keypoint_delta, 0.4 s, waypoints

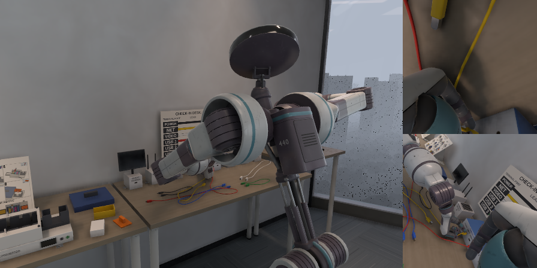R 364 338 1653, -18 98 7, -98 -18 7, 9, tips 22 37 153, 23 79 155, 9 54 93. L 5 583 1725, -35 18 92, -41 -91 2, 0, tips 17 -46 153, 24 -71 155, 9 -56 78. Base. Camera 1425, 0 18 98, 100 0 0

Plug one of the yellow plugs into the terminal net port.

R500500500504502500495500501t500500500i500501500m500500499 L501500502494500499494500499t506485495i502516494m500500500 B500500500
